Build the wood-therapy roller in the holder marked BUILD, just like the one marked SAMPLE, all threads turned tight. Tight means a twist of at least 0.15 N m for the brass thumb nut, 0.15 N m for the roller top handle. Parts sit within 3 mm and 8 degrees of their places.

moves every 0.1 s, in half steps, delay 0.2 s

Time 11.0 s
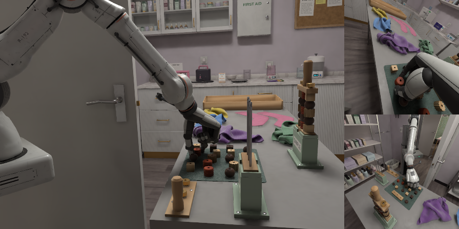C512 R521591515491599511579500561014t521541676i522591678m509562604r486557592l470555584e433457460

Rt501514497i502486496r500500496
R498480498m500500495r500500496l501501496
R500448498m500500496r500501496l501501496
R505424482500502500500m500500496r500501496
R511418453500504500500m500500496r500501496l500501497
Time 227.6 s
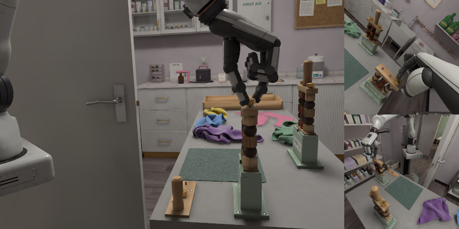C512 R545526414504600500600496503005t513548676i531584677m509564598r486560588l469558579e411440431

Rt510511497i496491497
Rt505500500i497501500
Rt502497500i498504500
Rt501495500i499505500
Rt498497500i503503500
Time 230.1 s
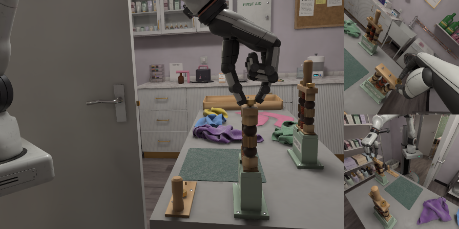C512 R544526414504600500600496503011t521543676i522588677m509564598r486560588l469558579e411440431

Rt487503500i512498500
Rt484508500i515493500
Rt488509500i512491500
Rt496509499i504491499
Rt504510499i497490498
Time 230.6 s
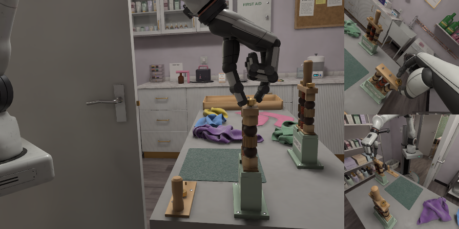C512 R544526414504600500600496503006t505547676i539585677m509564598r486560588l469558579e411440431

Rt509511498i494489497
Rt509506500i495492498
Rt509505499
Rt510505499i495493497
Rt511505498i494494496
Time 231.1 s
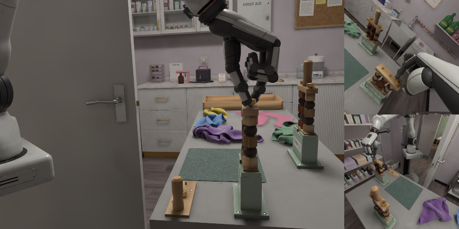C512 R545526414504600500600496503000t507553676i537580677m509564598r486560588l469558579e411440431

Rt512506498i493494496
Rt513507497i493493496
Rt512508497i493492497
Rt511509497i494491497
Rt510511497i496490497
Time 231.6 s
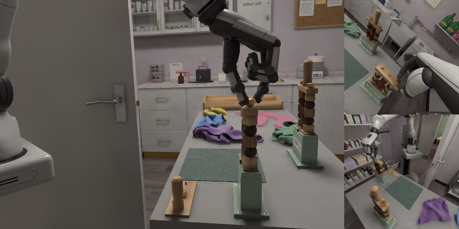C512 R545526414504600500600496503006t516547676i528585677m509564598r486560588l469558579e411440431

Rt504499500i497501500
Rt501496500i499504500
Rt500495500i500505500
Rt497497500i504503500
Rt490501500i510500500
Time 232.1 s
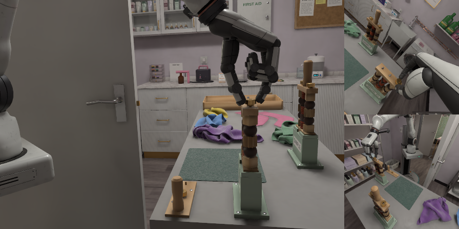C512 R545526414504600501600496503013t521542676i523589677m509564598r486560588l469558579e411440431

Rt484506500i514495500
Rt484509500i514492500
Rt492509499i507492499
Rt502510499i500491498
Rt508511499i495489497
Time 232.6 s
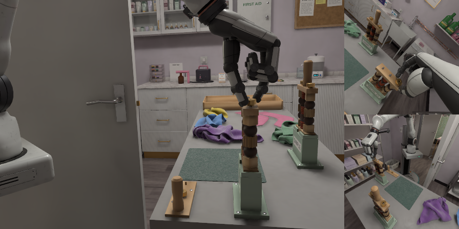C512 R544526414504600500600496503003t503549676i540583677m509564598r486560588l469558579e411440431

Rt509510499i494489497
Rt509505500i495492498
Rt510504499i495493497
Rt510504499i494493497
Rt511506498i493494497
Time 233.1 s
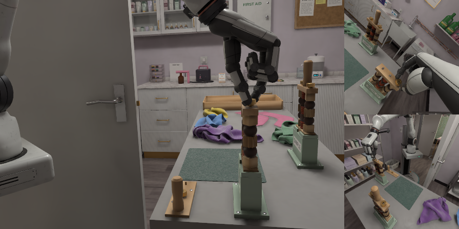C512 R545526414504600500600496503000t508552676i537581677m509564598r486560588l469558579e411440431

Rt512507497i493493496
Rt512508497i493493496
Rt511509496i494491496
Rt510510497i495491497
hold
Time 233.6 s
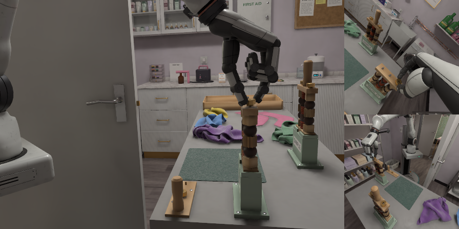C512 R544526414504600500600496503007t517546676i526585677m509564598r486560588l469558579e411440431

Rt503498500i499503500
Rt501495500i500505500
Rt499495500i502505500
Rt492499500i507502500
Rt486504500i513497500
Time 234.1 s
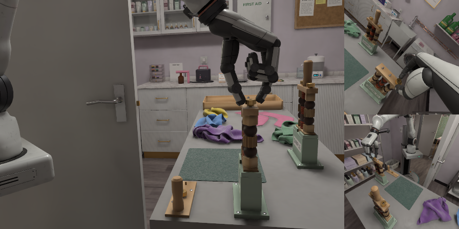C512 R544526414504600501600496503014t522542676i523590677m509564598r486560588l469558579e411440431

R498500500t483508500i515492500
Rt489509500i510491500
Rt498509499i503491499
Rt506511499i496490498
Rt509511499i494489497
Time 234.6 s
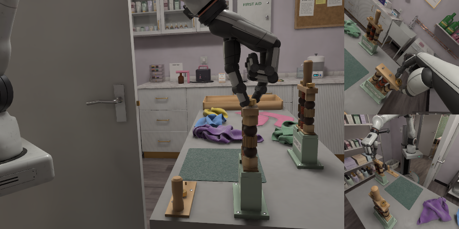C512 R545526414504600500600496503000t504551676i540581677m509564598r486560588l469558579e411440431

Rt509506500i495493498
Ri495493497
Rt510504499i495494497
Rt511505498i494494497
Rt512505497i493493496
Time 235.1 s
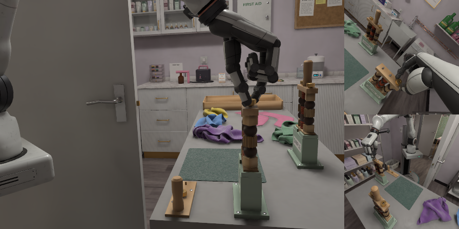C512 R545526414504600500600496503000t508552677i536581677m509564598r486560588l469558579e411440431

Rt512506497i492493496
Rt512508497i493492496
Rt511510497i494491497
Rt510511497
Rt504499500i498502500
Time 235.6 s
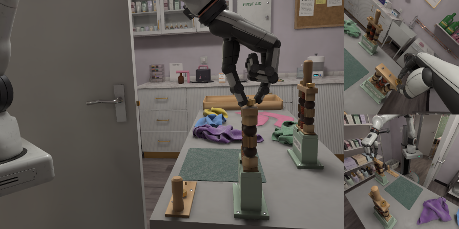C512 R545526414504600500600496503007t518546676i525585677m509564598r486560588l469558579e411440431

Rt502496500i500504500
Rt500495500i501505500
Rt495497500i505503500
Rt488501500i511499500
Rt484507500i515494500
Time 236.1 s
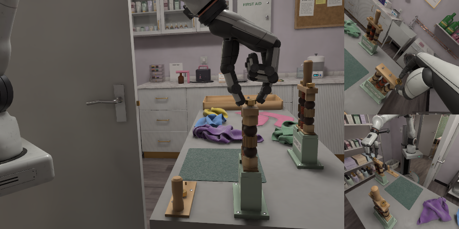C512 R545526414504600500600496503015t519541676i526591677m509564598r486560588l469558579e411440431

Rt486509500i513492500
Rt494509499i505491499
Rt503510499i498490498
Rt508511499i494489497
Rt510507500
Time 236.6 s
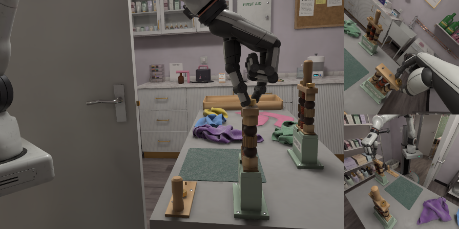C512 R545526414504600500600496503000t506553676i539580676m509564598r486560588l469558579e411440431

Ri495493498
Rt510505499i495493497
Rt510505498i494493497
Rt511505497i493493496
Rt513506497i493493496
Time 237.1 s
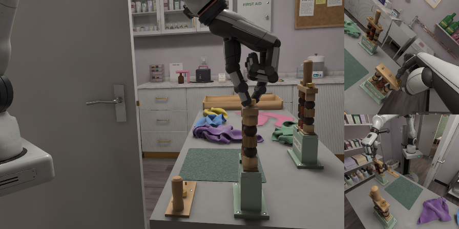C512 R545526414504600500600496503000t509551676i535582677m509564598r486560588l469558579e411440431

Rt513508497i493493496
Rt512509497i494492497
Rt510511497i496491497
Rt504500500i497501500
Rt502497500i499503500
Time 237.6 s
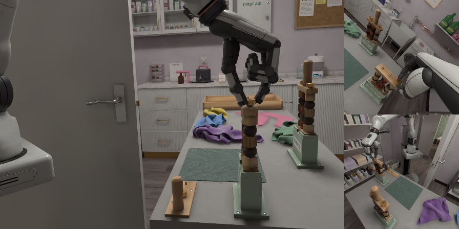C512 R545526414504600500600496503008t520546676i524586677m509564598r486560588l469558579e411440431

Rt501495500i499505500
Rt498496500i502503500
Rt490499500i508500500
Rt485505500i514496500
Rt484509500i515492500
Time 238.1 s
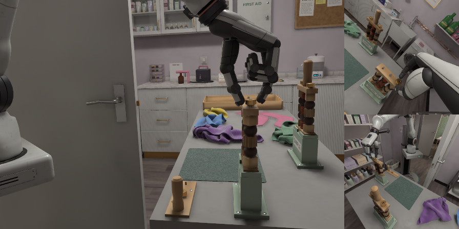C512 R545526414504600500600496503015t518541676i526590677m509564598r486560588l469558579e411440431

Rt491509499i509492499
Rt500510499i501491498
Rt507511499i495490498
Rt509511499i494489497
Rt509505500i495492498
